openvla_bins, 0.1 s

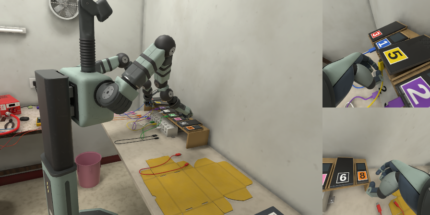R 131 55 1209, 4 66 75, 97 15 -19, 14, tips 14 21 91, 14 59 92, 6 36 62, -8 33 55. L -70 -1 1623, 40 81 43, 55 16 -82, 0, tips 15 -32 90, 16 -47 91, 5 -37 63, -8 -34 56. Base. Camera 647, 8 -94 -33

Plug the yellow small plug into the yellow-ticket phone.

128 128 128 128 128 128 44 128 128 128 128 128 128 128 128 128 128 128 128 128 129 128 128 128 128 1 128 128 128 128 128 128 128 128 128 128 128 128 128 128 128
